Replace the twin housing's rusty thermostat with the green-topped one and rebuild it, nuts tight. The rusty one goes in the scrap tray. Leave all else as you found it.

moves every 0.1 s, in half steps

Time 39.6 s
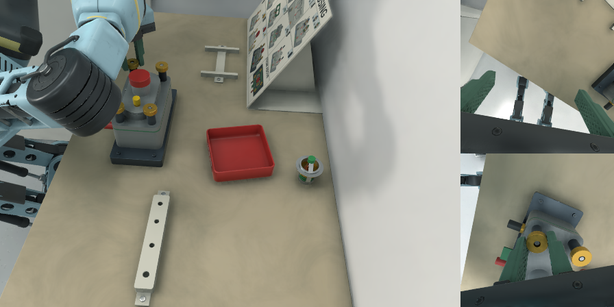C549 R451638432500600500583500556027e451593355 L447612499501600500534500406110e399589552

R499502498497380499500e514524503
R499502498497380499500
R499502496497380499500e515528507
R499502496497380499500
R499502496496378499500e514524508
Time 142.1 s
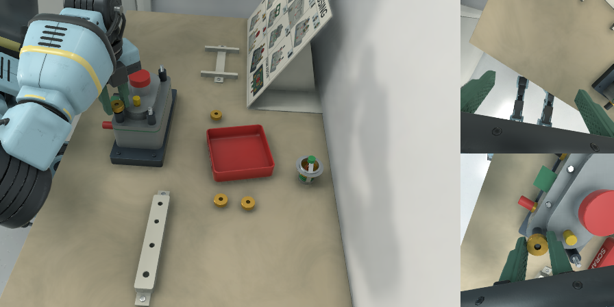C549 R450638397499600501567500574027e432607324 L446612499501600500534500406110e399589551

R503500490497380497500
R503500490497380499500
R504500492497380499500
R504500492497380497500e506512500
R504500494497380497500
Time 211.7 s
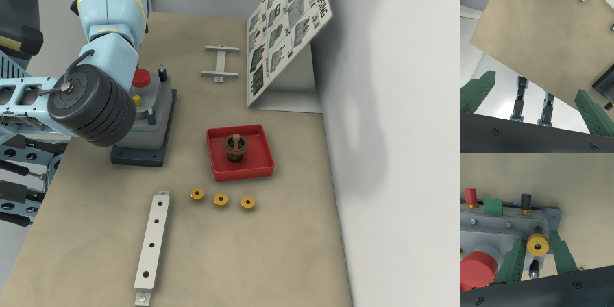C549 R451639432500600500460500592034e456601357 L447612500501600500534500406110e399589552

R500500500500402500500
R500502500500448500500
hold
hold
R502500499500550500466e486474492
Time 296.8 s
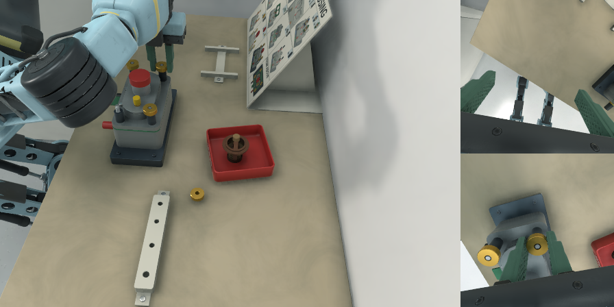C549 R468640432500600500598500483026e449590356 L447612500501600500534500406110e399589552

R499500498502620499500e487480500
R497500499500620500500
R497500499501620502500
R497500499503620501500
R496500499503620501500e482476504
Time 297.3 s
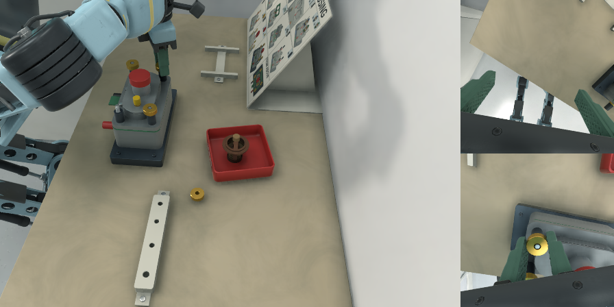C549 R468640432500600500528500404026e445583357 L447612500501600500534500406110e399589552

R496500499503620501500
R496500501503620501500
R496500501503622501500e480472509
R498498501503624501500
R500498500500624500500
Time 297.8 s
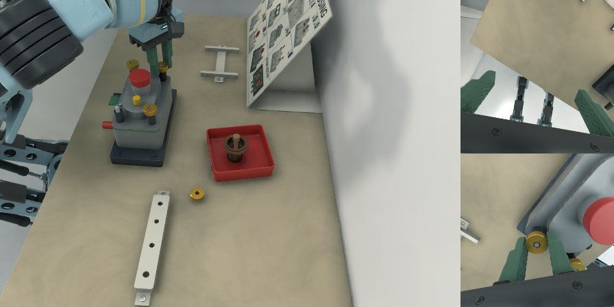C549 R468640432500600500426500432027e440575360 L447612500501600500534500406110e399589552

R500500500500622500500
R498498501502600499500
R497498499500552500500
R497498499500516500500
hold
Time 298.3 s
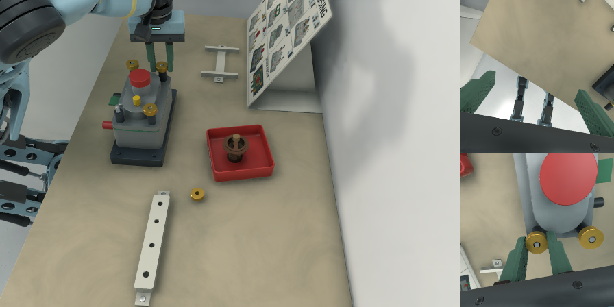C549 R468640432500600500400500492027e435569363 L447612500501600500534500406110e399589552

hold
R497498499500502500514
hold
R497500499500502500500
hold
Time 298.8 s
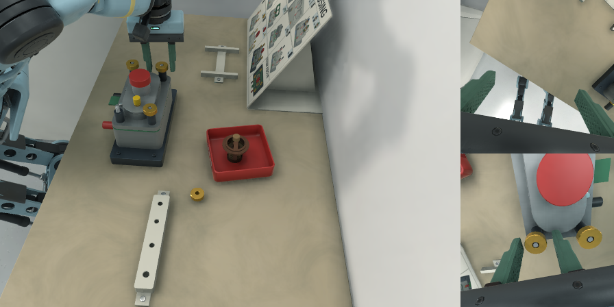C549 R468640432500600500400500494041e435569363 L447612500501600500534500406110e399589552

R500488500500492500500e508510493
R500462500500474500500e510514488
R506446487500454500500
R513444465498436501500
R522462437498424501500
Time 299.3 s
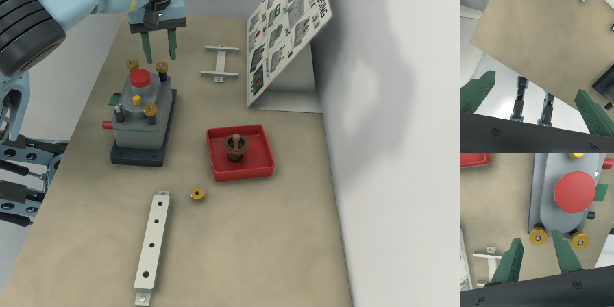C549 R469630429500600500407500463041e436572358 L447612500501600500534500406110e399589552

R533492409500420500500
R541518391500418500500
R543532386498418501500e502576418
R542540389498418501500
R541546391497418499500
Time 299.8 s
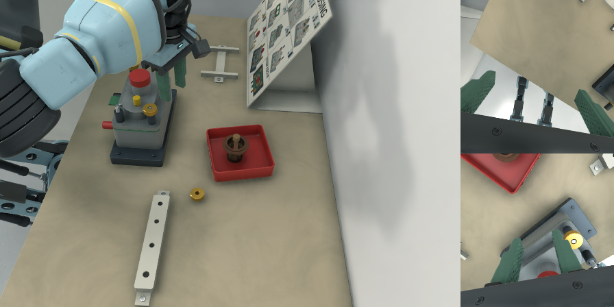C549 R479633402500600501458501409041e435589337 L447612500501600500534500406110e399589552

R539552392497420499500
R540554394498420501500
R539556398498418501500
R536560401497418499500
R529558417497426499500
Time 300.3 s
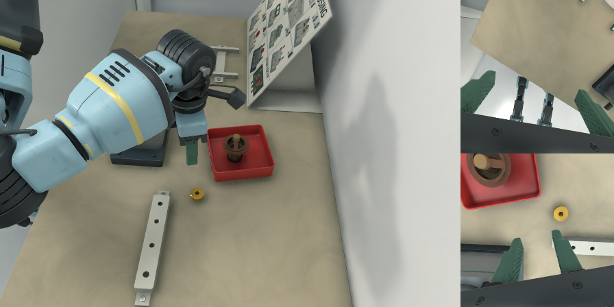C549 R489648373500600501531501405041e430607324 L447612500501600500534500406110e399589552

R521552446499440498500
R513538472499458498500
R507518489498480501500
hold
hold
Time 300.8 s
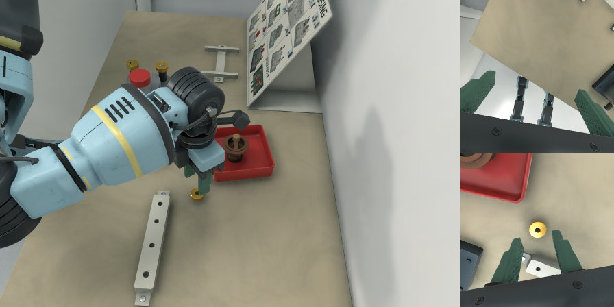C549 R492656365499600500560500420041e429612321 L447612500501600500534500406110e399589552

hold
R502526499
R502550499
R501556497
R502542499
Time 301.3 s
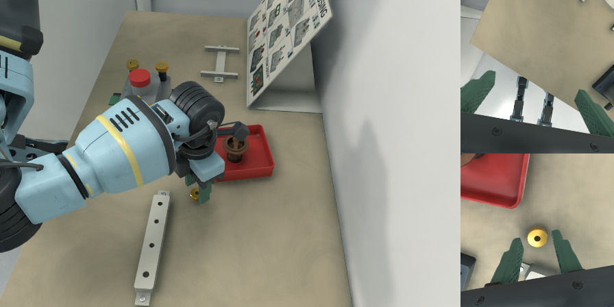C549 R492663365499600500560500420041e429614321 L447612500501600500534500406110e399589552

R500526500
hold
hold
hold
hold
R500498500500500500460
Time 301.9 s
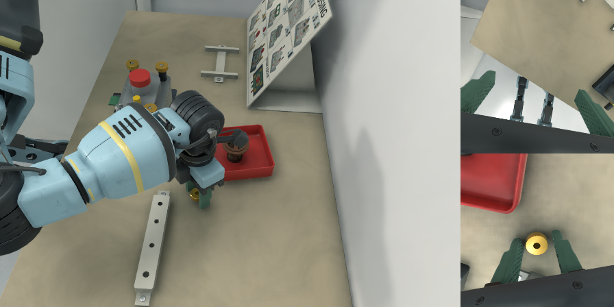C549 R492667365500600500560500420041e429615321 L447612500501600500534500406110e399589552

hold
R500500500
hold
R500496500500496500500
R500480500500476500500e499506498
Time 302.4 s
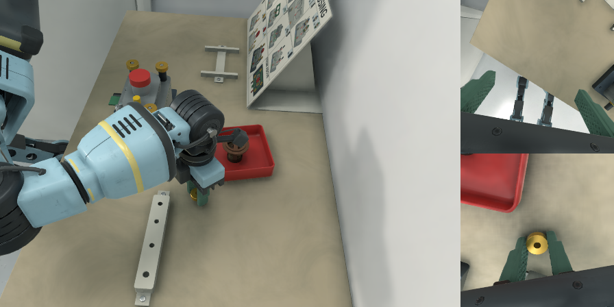C549 R492667365499600500561500420027e429615321 L447612500501600500534500406110e399589552

R497458503500452500500e500500500
R478442515500424500500e496490499
R460430532500404500500
R443430542500396500500
R434434548500394500500
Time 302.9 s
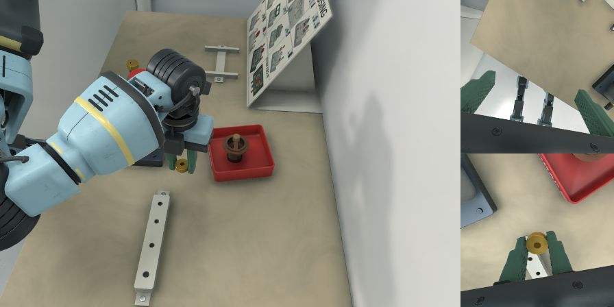C549 R483650372500600500599500490027e428613320 L447612500501600500534500406110e399589552

R431436549500392500500
R429440551498392501500
R426442555498394501500e503474509
R424446555500394500500e507476512
R424452555501394502500
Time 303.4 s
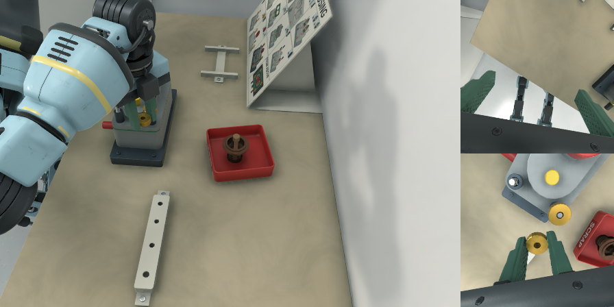C549 R466636385501600500570500571027e428607322 L447612500501600500534500406110e399589552

R424458555501394502500
R432474553500394500500
R444492544498392501500
R468516524499392503500
R490532508501394502500
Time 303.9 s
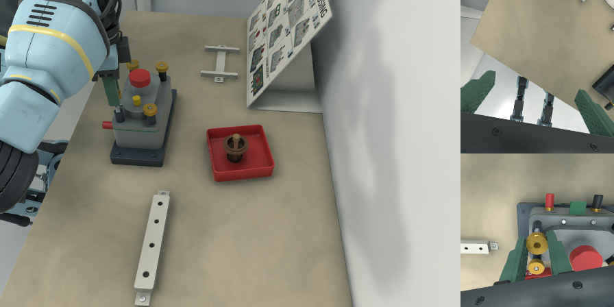C549 R450632397500600499469501595027e429600326 L447612500501600500534500406110e399589552

R500532500501394502500e508528493
R500522500500398500500e510524498
R501520502499414498500
R498520501500434500500
R498512501500464500500
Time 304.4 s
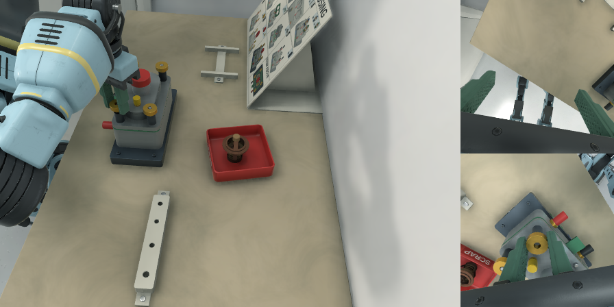C549 R450638397501600500412500547027e431606325 L447612500501600500534500406110e399589552

hold
hold
R498504501501548502500
R498504501501598502500
R498504501501620502500
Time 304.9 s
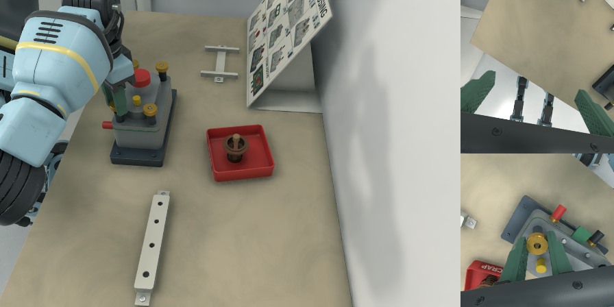C549 R450638397501600500439501579027e430605325 L447612500501600500534500406110e399589552

R499504503503622501500
R499504503503622501500e497496499
R499504503503622501500
R498504501503622501500
R498504501503624501500
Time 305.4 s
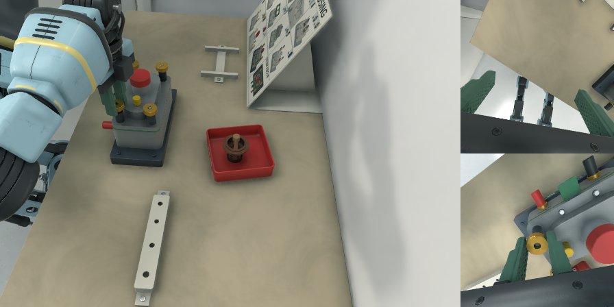C549 R450638397500600499544501590027e429602325 L447612500501600500534500406110e399589552

R498504501503624501500e495498498
R498504501503624501500
R498504501503622501500
R498504501502622499500
R498504501502622499500
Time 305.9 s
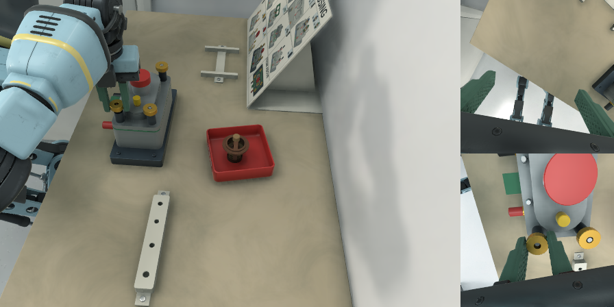C549 R450638397500600500600500500027e427600324 L447612500501600500534500406110e399589552

R496504501502622499500e495496498
R496504501503624501500
R496504501503624501500
R496504501503622501500
R496504501503622501500
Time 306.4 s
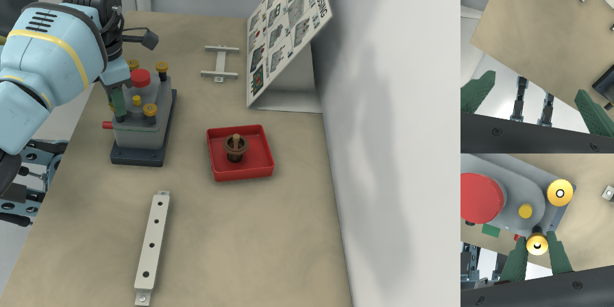C549 R450638397501600500554500416027e425597324 L447612500501600500534500406110e399589552

R496504501503622501500
R497504503503622503500e492490501
R495504504503624503500
R495504504503624501500
R495504504503622501500
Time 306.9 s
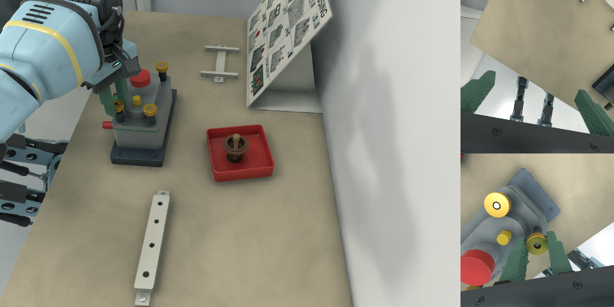C549 R450638396500600499439499421027e422592325 L447612499501600500534500406110e399589552

R495504504504622500500e487486500
R495504504504622500500
R495504504504616500500
R495504504502574499500
hold
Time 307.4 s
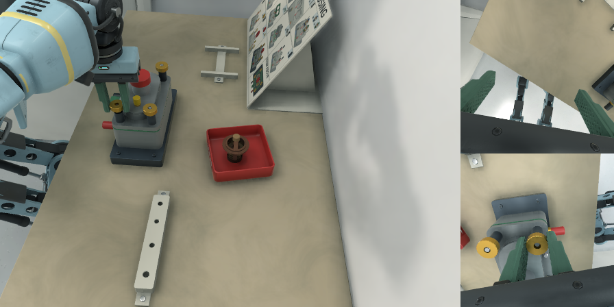C549 R450638396500600499400500496027e418587326 L447612500501600500534500406110e399589552

hold
hold
R498504505500454500510
R497504503500404500507e519528493
R499502503500382500500
